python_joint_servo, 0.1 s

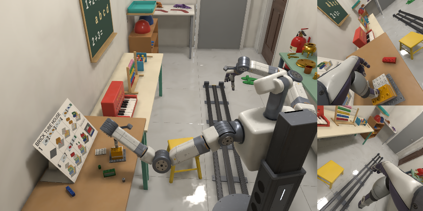R joints 101 22 -74 98 -114 99 -109, 564 -26 234, 0 0 -100, 100 0 0, 96, tips 15 -12 123, 21 106 124, 4 106 125, -13 107 122, -28 104 102. L joints 3 62 65 69 61 -104 -49, 314 756 100, 5 0 -100, -100 5 -5, 50, tips 14 -2 124, 15 -91 125, 6 -43 74, -10 -40 66, -22 -39 59. Torso joints 498. Base. Camera -811 693 1076, 82 -14 -56, -18 -98 -2
right.servo_j([1.756, 0.383, -1.284, 1.711, -1.982, 1.722, -1.908])
right.gripper.move(0.096)
right.move_thumb(0.015, -0.012, 0.123)
right.move_index(0.021, 0.106, 0.124)
right.move_middle(0.004, 0.106, 0.125)
right.move_ring(-0.013, 0.107, 0.122)
right.move_little(-0.028, 0.104, 0.102)
left.servo_j([0.047, 1.079, 1.134, 1.202, 1.067, -1.814, -0.860])
left.gripper.move(0.050)
left.move_thumb(0.014, -0.002, 0.124)
left.move_index(0.015, -0.091, 0.125)
left.move_middle(0.006, -0.043, 0.074)
left.move_ring(-0.010, -0.040, 0.066)
left.move_little(-0.022, -0.039, 0.059)
torso.move(0.498)
base.move(0.000, 0.000, 0.000)

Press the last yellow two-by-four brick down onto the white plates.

left.servo_j([0.043, 1.066, 1.135, 1.204, 1.063, -1.806, -0.869])
left.move_thumb(0.015, -0.002, 0.124)
left.move_index(0.014, -0.092, 0.125)
left.move_little(-0.021, -0.039, 0.058)
